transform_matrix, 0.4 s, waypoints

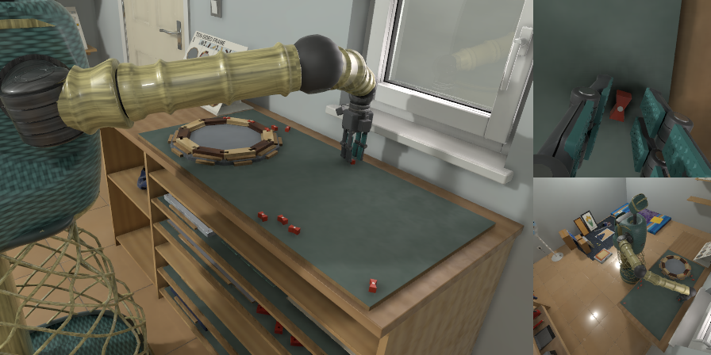R 939 -184 45, 0 0 -100, 99 -16 0, 30. Base. Camera -25 -1106 625, 50 73 -46, 84 -54 5
matrix: 0.164 0.986 -0.003 0.939 0.986 -0.164 0.002 -0.184 0.001 -0.003 -1.000 0.045; gripper: 0.030
base: 0.000 0.000 0.000

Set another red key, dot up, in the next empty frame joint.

matrix: 0.155 0.988 -0.001 0.939 0.988 -0.155 0.002 -0.184 0.001 -0.001 -1.000 0.039
base: 0.000 0.000 0.001
